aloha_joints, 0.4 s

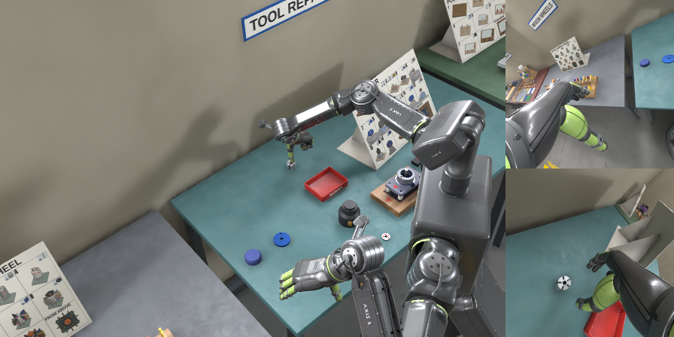R joints 96 38 -120 66 -101 94 -45, 543 -410 946, -1 0 -100, -29 -96 0, 66, tips 15 6 124, 24 88 125, 7 88 125, -10 40 66, -22 39 59. L joints 100 88 -43 130 103 -106 44, 291 341 1248, 0 0 -100, -100 0 0, 96, tips 15 12 123, 21 -106 124, 4 -106 125, -13 -107 122, -28 -104 102. Torso joints 471. Base. Camera 116 967 2266, 30 -66 -69, -94 -32 -10
[1.740, 1.537, -0.746, 2.276, 1.791, -1.844, 0.763, 1.00, 0.015, 0.012, 0.123, 0.021, -0.106, 0.124, 0.004, -0.106, 0.125, -0.013, -0.107, 0.122, -0.028, -0.104, 0.102, 1.678, 0.659, -2.103, 1.154, -1.757, 1.643, -0.787, 0.69, 0.015, 0.006, 0.124, 0.024, 0.088, 0.125, 0.007, 0.088, 0.125, -0.010, 0.040, 0.066, -0.022, 0.039, 0.059, 0.471, 0.000, 0.000, 0.000]

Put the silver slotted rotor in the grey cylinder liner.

[1.740, 1.539, -0.745, 2.277, 1.793, -1.844, 0.763, 1.00, 0.015, 0.012, 0.123, 0.021, -0.106, 0.124, 0.004, -0.106, 0.125, -0.013, -0.107, 0.122, -0.028, -0.104, 0.102, 1.608, 0.617, -2.120, 1.069, -1.848, 1.473, -0.947, 0.69, 0.015, 0.006, 0.124, 0.024, 0.088, 0.125, 0.006, 0.088, 0.125, -0.010, 0.040, 0.066, -0.021, 0.039, 0.059, 0.471, 0.000, 0.000, 0.000]
